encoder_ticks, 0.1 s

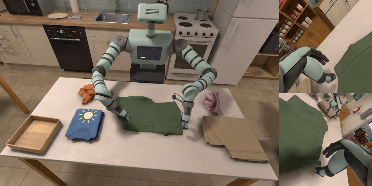R joints 75 36 -35 59 112 -92 -18, 648 -130 897, -1 0 -100, 30 95 0, 40, tips 13 13 104, 18 65 105, 4 66 105. L joints 69 55 -47 90 75 -86 72, 644 224 894, 0 0 -100, -100 0 0, 36, tips 12 -15 104, 18 -63 105, 4 -64 105. Torso joints 188. Base. Camera 1145 -8 1610, -72 -4 -70, -8 100 2
2897,2459,1652,2723,3328,996,1843,40,13,13,104,18,65,105,4,66,105,2833,2670,1509,3075,2898,1070,2870,36,12,-15,104,18,-63,105,4,-64,105,188,0,0,2048

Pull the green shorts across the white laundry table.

2918,2417,1659,2627,3358,953,1730,40,13,13,104,18,66,105,3,65,105,2825,2652,1504,3051,2871,1094,2857,35,12,-15,104,18,-63,105,4,-64,105,188,0,0,2048
